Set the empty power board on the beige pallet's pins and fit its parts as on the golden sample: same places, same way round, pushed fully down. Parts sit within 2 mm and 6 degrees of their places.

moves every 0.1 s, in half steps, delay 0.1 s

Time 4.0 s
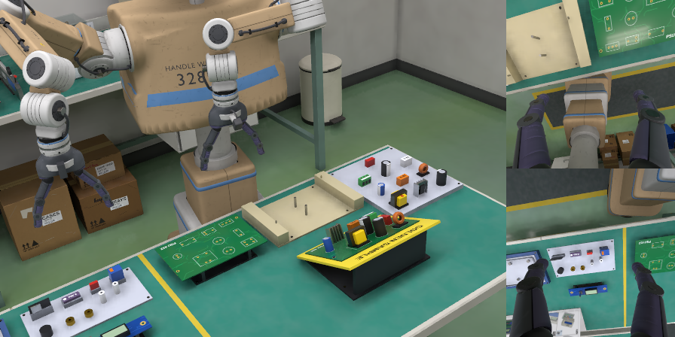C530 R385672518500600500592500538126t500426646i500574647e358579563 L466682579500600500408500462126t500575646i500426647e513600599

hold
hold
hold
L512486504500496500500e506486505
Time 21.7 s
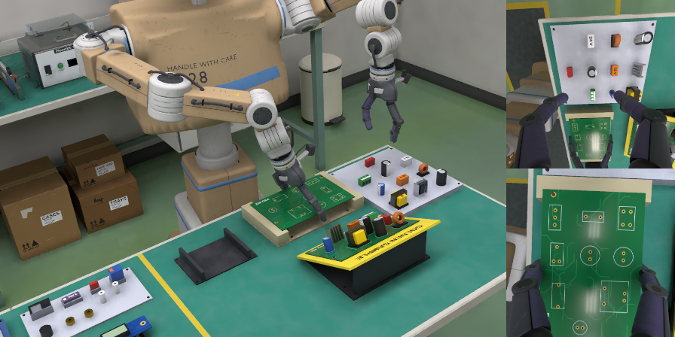C530 R507714573527594520555502416126t500424644i500576644e436631563 L560684605500600500555500416071t500544646i500457647e579593650

Rt500501500i500500501 L507506490500520500500
R497494501t500498499i500502500 L519514476500546500500t500495500i500505500e504522479
R497492501t500496498i500502499 L530522463500572500500t500499500i500501500
R497482501t500491495i500506496 L540528453498590499500t500492499i500512499e499532462
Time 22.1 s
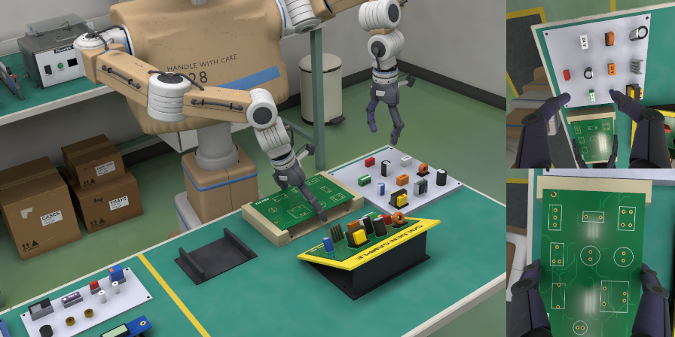C530 R507714573527594519555501416126t500422643i500580643e436631563 L562686602500600500541500409062t500540646i500461647e579594648

R495468502t500484489i500514490 L542532447498596499500t500497500i500502500e497532458
R489448499t500489492i500512491 L541534449498598499500t500490499i500514498e496538455
R480432495t500495496i500506495 L543536450498598499500t500502500i500497500e492538453
R452422476t500501500i500501499 L544534448496598498500e487536451
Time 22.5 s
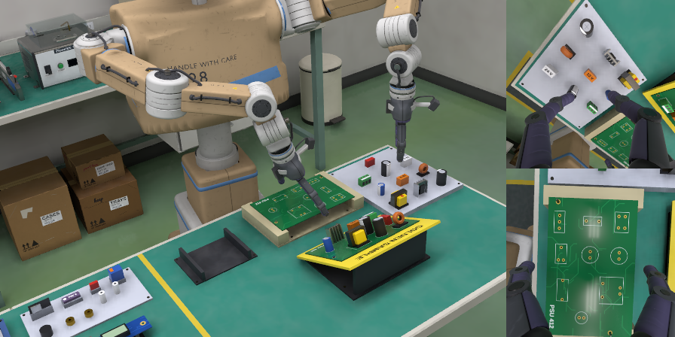C530 R507710573527594519555501416126t500410636i500588638e434628562 L569692593499600501486501401051t500535646i500467646e578601640

R420428459 L541530451496592498500i500493501e484536452
R392444443t500501501i500499501 L532528460496576498500e484534456
R380466437 L521528472498554499500e488530467
R376484435 L512522486499530497500e493528478
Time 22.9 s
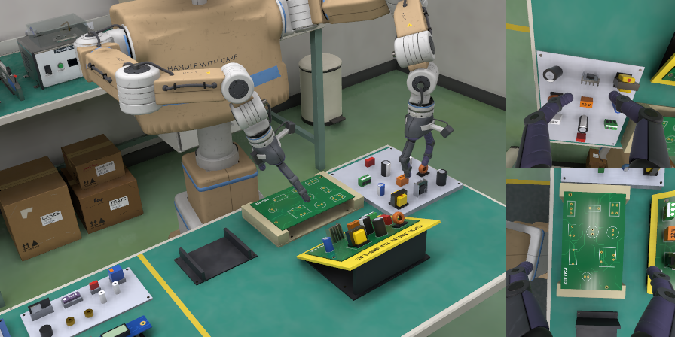C530 R493695565528594519554500416126t500409635i500591635e420620551 L579700582499600501424500435055t500536646i500465646e576607631

R374494434 L504514496
R378498436
R381500438 L496500503498500499500
R404500451
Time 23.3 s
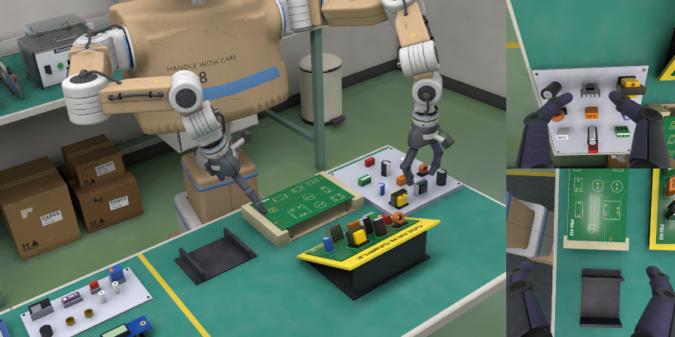C530 R471693553528594519555501416126t500409635i500590636e395620543 L580704580500600501416500445056t500537646i500464647e575611629

R432500466
R462498483 L499496502
hold
hold
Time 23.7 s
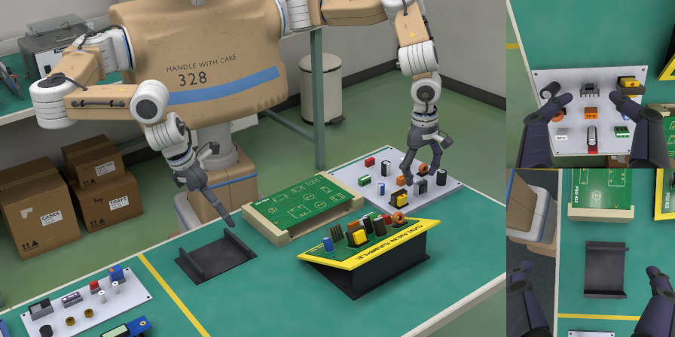C530 R453693544528594520555501416126t500409635i500590636e382620542 L580704580500600500416500445056t500537646i500464647e575611629

hold
hold
hold
R501498503e507494499 L498496504
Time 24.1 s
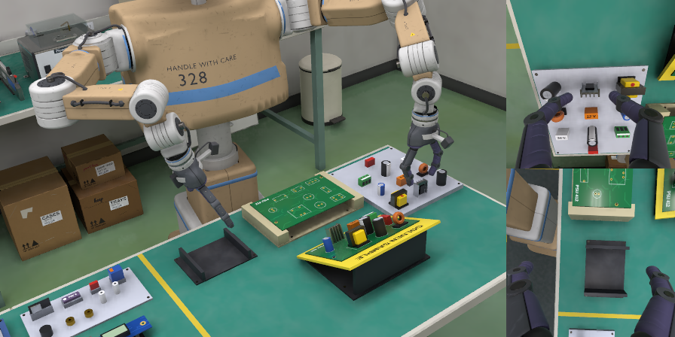C530 R453693544527594520555502416126t500409635i500590636e382620542 L580704580500600500416500445056t500537646i500464647e575611629

hold
hold
hold
L498504504t500495500i500505500
L498512504
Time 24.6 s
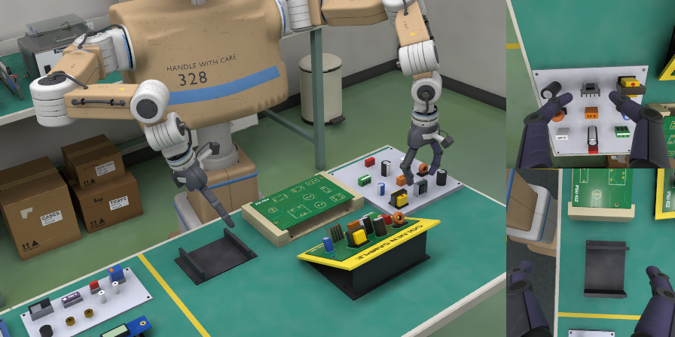C530 R453693544527594520555502416126t500409635i500590636e382619542 L580704580500600500416500445056t500537646i500464647e575611630

L498520504i500505500
L497520501t500495500i500505500
L496516503t500495500i500505500
L496508503i500505500
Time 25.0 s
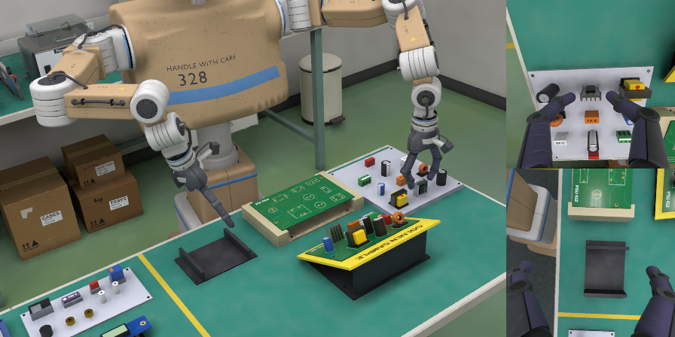C530 R453693544527594520555502416126t500409635i500590636e382619542 L580708580500600500416500445045t500531646i500469647e575613629

Lt500495500i500505500
L499498502t500496500i500505500
L499498502t500496500i500505500
L497496501t500496500i500505500
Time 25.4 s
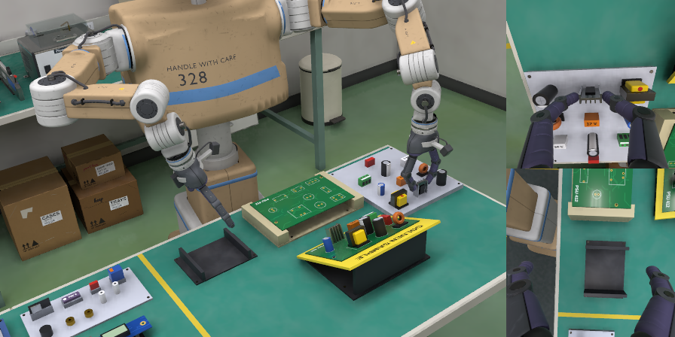C530 R453693544527594520555502416126t500409635i500590636e382619542 L580709580500600500416500445033t500525646i500475647e575614629

L496484503t500498500i500504499
L496470503t500492497i500513495
L499454502t500486494i500522491
L495442502500496500500t500484494i500524491
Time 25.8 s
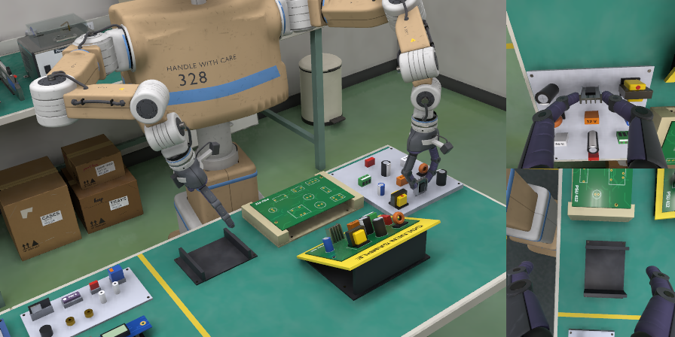C530 R453693544527594520555502416126t500409635i500590636e382619542 L580707580500600500416500445030t500524646i500477647e575613629

L479446501500482500500t500483494
L460462500500462500500t500484495
L436480499502436501500
L413490499502414501500e486496479
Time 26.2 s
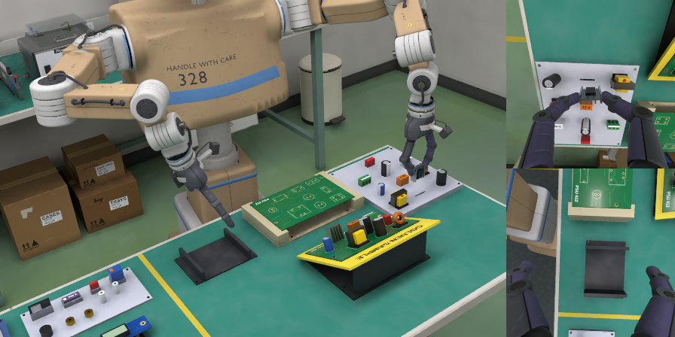C530 R453693544527594520555502416126t500409635i500590636e382619542 L578698580500600499421500439028t500523645i500478646e575608631

L404496499500404500500e483498476
L400496499500398500500e477490470
L398498498499396502500e473498464
L401496497499400502500e465494458
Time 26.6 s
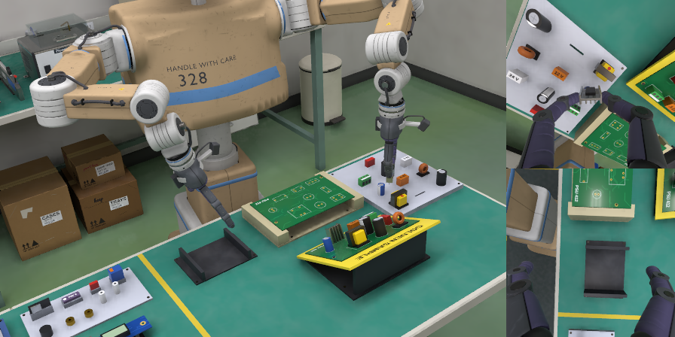C530 R453693544527594520555502416126t500409635i500590636e382619542 L559697579501600499478500402028t500523645i500478646e573607628

L401498497501398503500e465498458
L401496497501398503500e455492452
L403498498502398501500e456494455
L401498497500396500500e449492454
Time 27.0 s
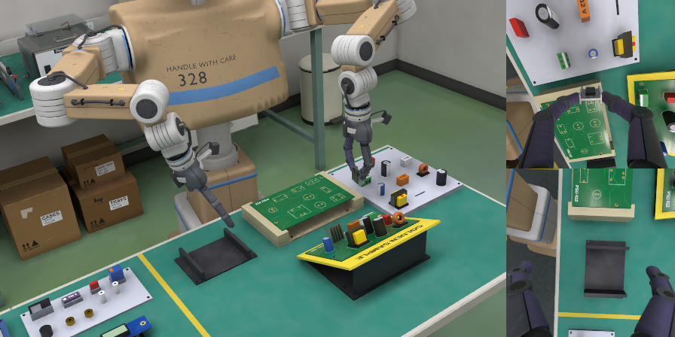C530 R453693544527594520555502416126t500409635i500590636e382619542 L539697578500600500546500411028t500523645i500478646e566605620

L403498498500398500500e445496454
L400496499499398502500e442500455
L403498498499398502500e437500457
L404498499499400502500e435504460
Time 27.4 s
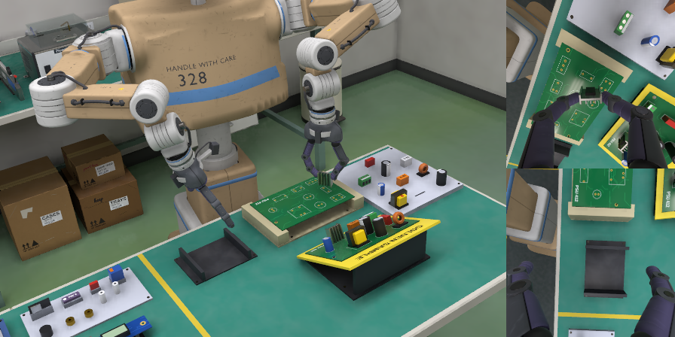C530 R453693544527594520555502416126t500409635i500590636e382619542 L521697578501600500590499456028t500523645i500478646e554604610

L405498497500400500500e427498463
L409500499499404502500e431504467
L428508500499424502500e444516474
L450516502499446502500e461526480
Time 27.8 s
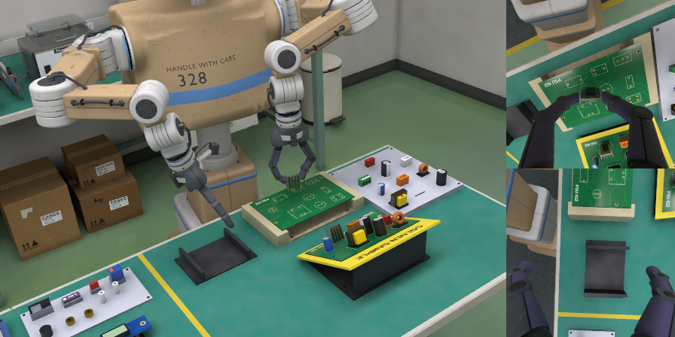C530 R453693544527594520555502416126t500409635i500590636e382619542 L501697577501600500597499524028t500523645i500478646e540604603

L475518501499472502500
L492514503499490502500
L501508503
hold
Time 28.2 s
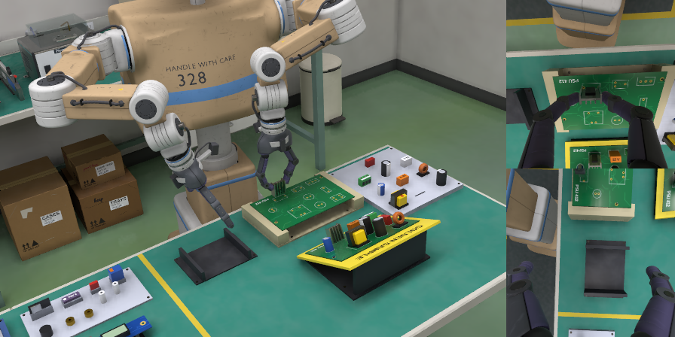C530 R453693544527594520555502416126t500409635i500590636e382619542 L492700577500600500584500555028t500523645i500478646e534608600

hold
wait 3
L505498503
hold
hold
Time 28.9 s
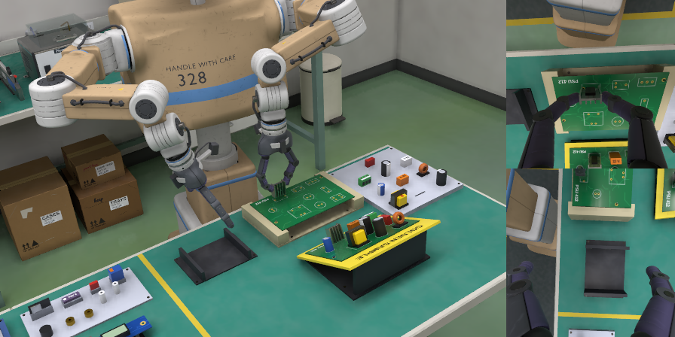C530 R453693544527594520555502416126t500409635i500590636e382619542 L492701577500600500584500555028t500523645i500478646e535608600

hold
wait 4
L501498503502500501500
L501500503
L501502503
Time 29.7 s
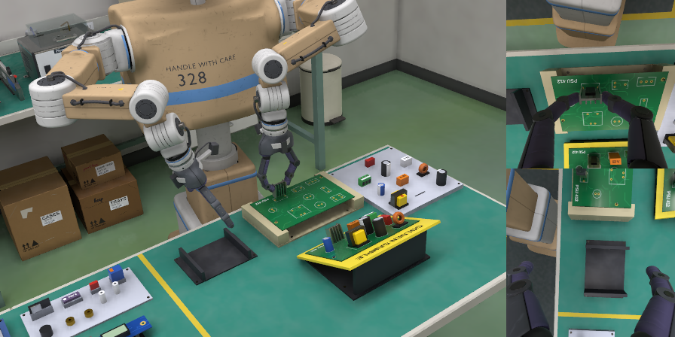C530 R453693544527594520555502416126t500409635i500590636e382619542 L493701577500600501584500555028t500523645i500478646e535608600

L501506503
L501508503
L501510503
L500508504
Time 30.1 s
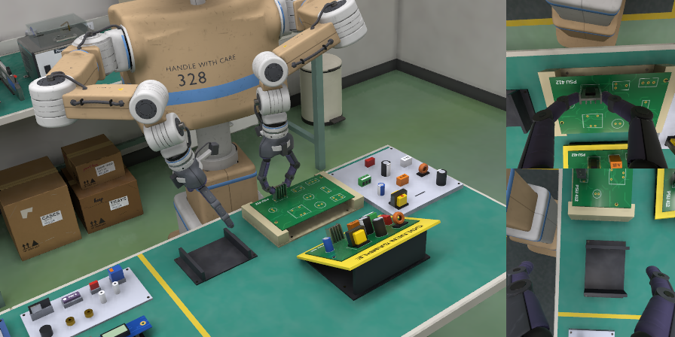C530 R453693544527594520555502416126t500409635i500590636e382619542 L493703577500600501584500555028t500523645i500478646e535610600

hold
L501498503
hold
L501498503
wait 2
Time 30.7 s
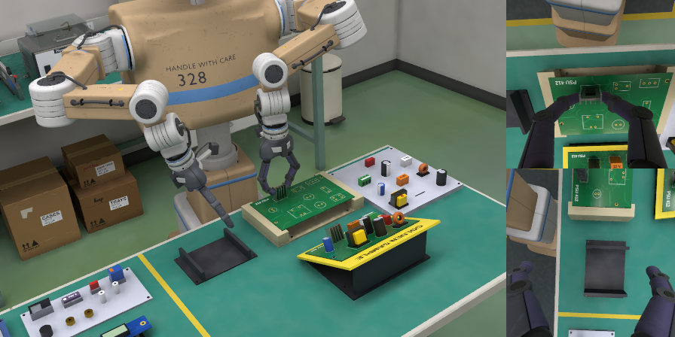C530 R453693544527594520555502416126t500409635i500590636e382619542 L493703577500600501584500555028t500523645i500478646e535610600

hold
Lt500489496i500517494
L500496504t500497499i500505499
Lt500501500i500499500
L501494503t500503500i500497500
L501486503t500505500i500495500
L501478503t500506500i500494500
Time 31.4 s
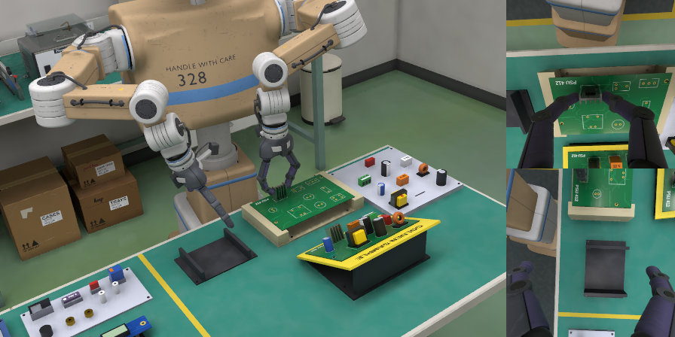C530 R453693544527594520555502416126t500409635i500590636e382619542 L493703577500600501584500555032t500525646i500476646e535610600

L501470503500498500500t500504500
L507468504500494500500i500498500
L526476511500480500500e521476513
L552488522500460500500e543478522
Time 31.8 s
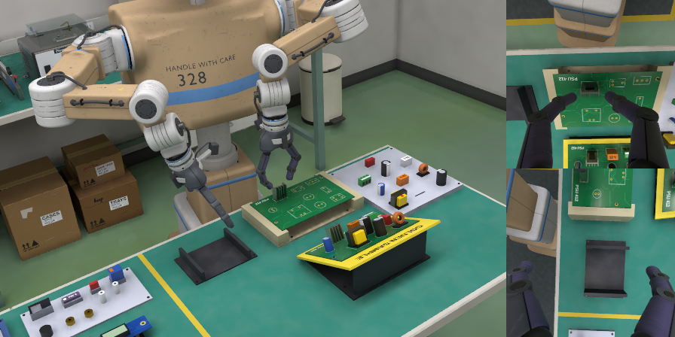C530 R453693544527594520555502416126t500409635i500590636e382619542 L493698577500600501582500557043t500530646i500471646e536607601

L582496533500434500500e575494534
L604498539500414500500e595508546
L614498544502406501500e600508560
L618498546501404498500
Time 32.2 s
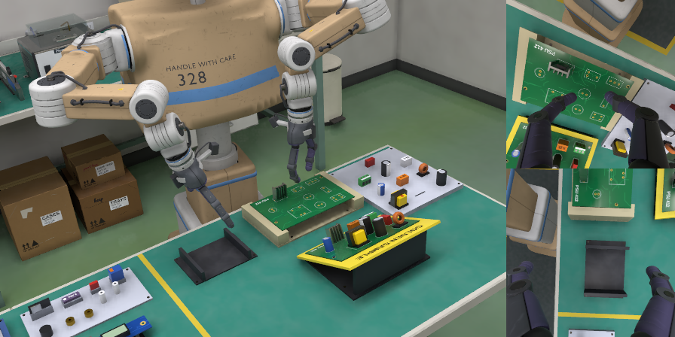C530 R453693544527594520555502416126t500409635i500590636e382619542 L511697583499600500545500589043t500530646i500471646e550605607

L616500545501404498500e584498574
L617504544501404498500e576496579
L609514542500410500500e568510579
L599526539501418498500e557524569
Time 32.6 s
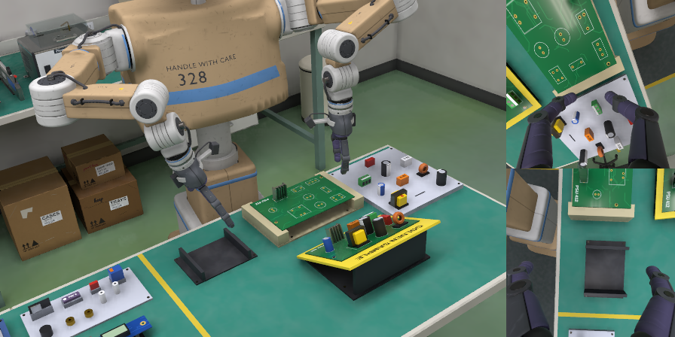C530 R453693544527594520555502416126t500409635i500590636e382619542 L535698591499600500479500598043t500530646i500471646e568605623

L569536528501442498500
L539538515501466498500
L514534507
L503522504
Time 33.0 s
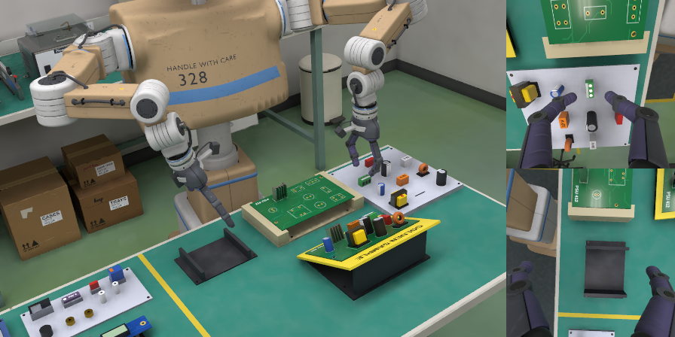C530 R453693544527594520555502416126t500409635i500590636e382619542 L548706596499600500445499584043t500530646i500471646e577610633

L496510503
hold
L497498501
hold
Lt500496500i500505500
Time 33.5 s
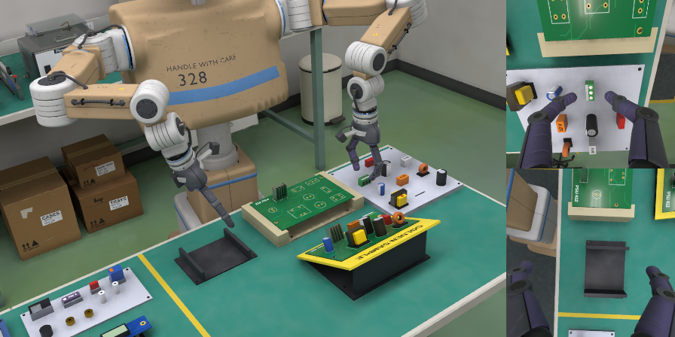C530 R453693544527594520555502416126t500409635i500590636e382619542 L548708596500600500445500584043t500530646i500471646e577612633

L499502502
L498506504t500496500i500505500
L498508504t500496500i500505500
L499508502t500496500i500505500
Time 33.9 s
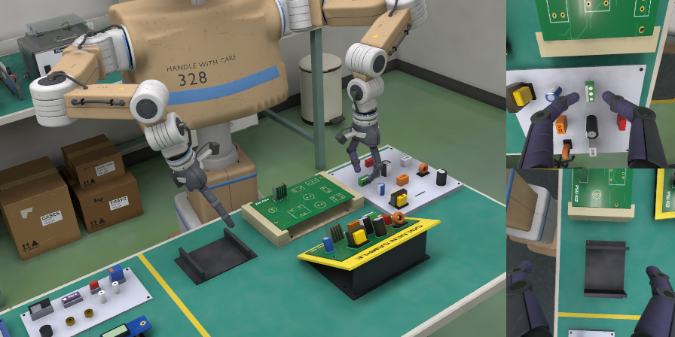C530 R453693544527594520555502416126t500409635i500590636e382619542 L548709596500600500445500584035t500526646i500475646e577613633

L498510499500498500500t500496500i500505500
L497512501t500496500i500505500
L497510501t500496500i500505500
L499506502t500496500i500505500
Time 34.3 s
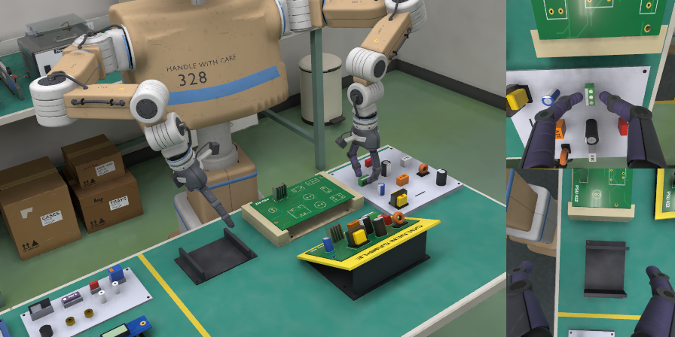C530 R453693544527594520555502416126t500409635i500590636e382619542 L548712596500600501445499583023t500521646i500481646e577615632

L499504502t500496500i500505500
L499502502t500496500i500505500
Lt500496500i500505500
Lt500496500i500505500
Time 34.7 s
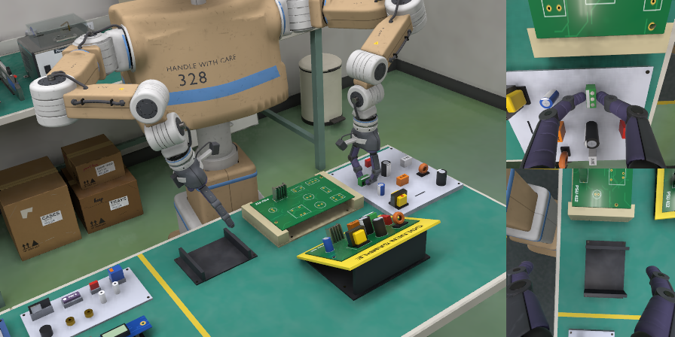C530 R453693544527594520555502416126t500409635i500590636e382619542 L548713596500600500445499583014t500517646i500486647e577616632

Lt500498499i500504498
L497496501t500493497i500513494
L499486502t500487494i500521489
L499472502t500485493i500523488
L498454504t500485493i500522489
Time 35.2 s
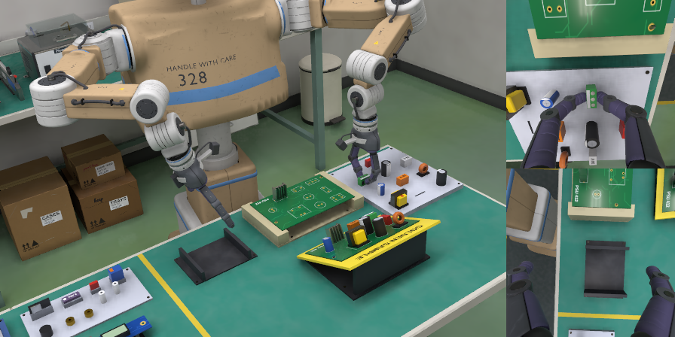C530 R453693544527594520555502416126t500409635i500590636e382619542 L548712596500600500445499583010t500515645i500488646e577615632

L496446503500504500500
L491454500500518500500
L485470499500538500500
L474484498500564500500
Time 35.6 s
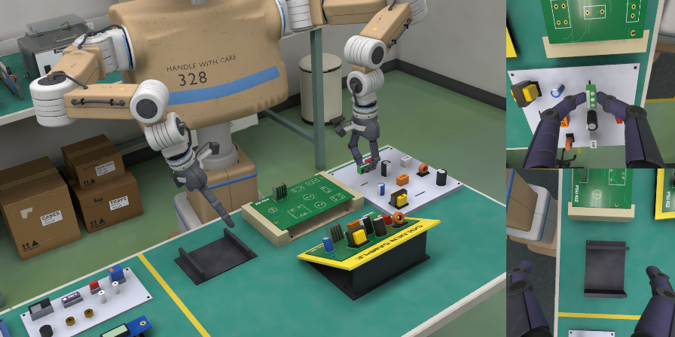C530 R453693544527594520555502416126t500409635i500590636e382619542 L547703596499600500449500586009t500514645i500488646e578610634

L467492499500584500500
L462496499500594500500
L461498498500600500500e480488472
L461498498500602500500
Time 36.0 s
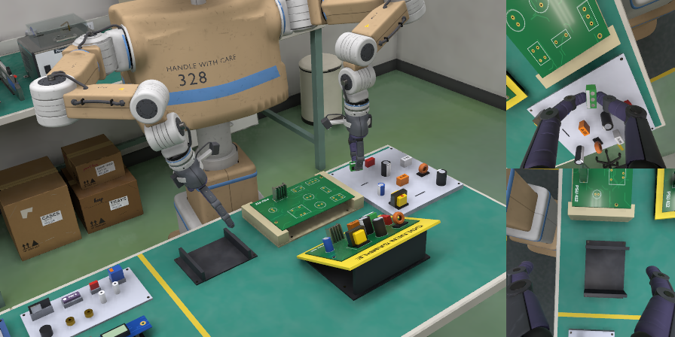C530 R453693544527594520555502416126t500409635i500590636e382619542 L542702596500600500500500600009t500514645i500488646e575609630

L461498498500600500500
L460496500500600500500
L462496501500600500500
L462498499499598502500e475490474
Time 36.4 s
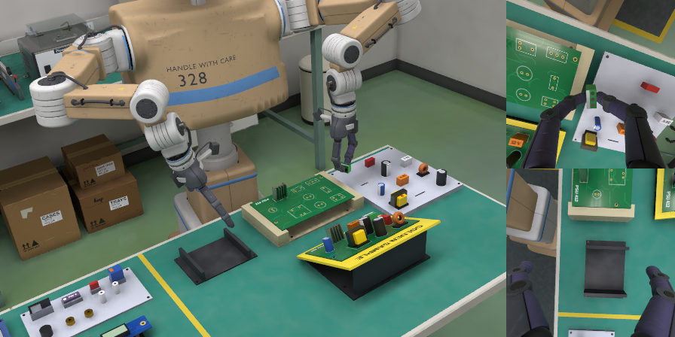C530 R453693544527594520555502416126t500409635i500590636e382619542 L534702595500600500566500575009t500514645i500488646e570607624

L462498499499598502500
L462498499500600500500
L461496498500600500500
L461496498500602500500
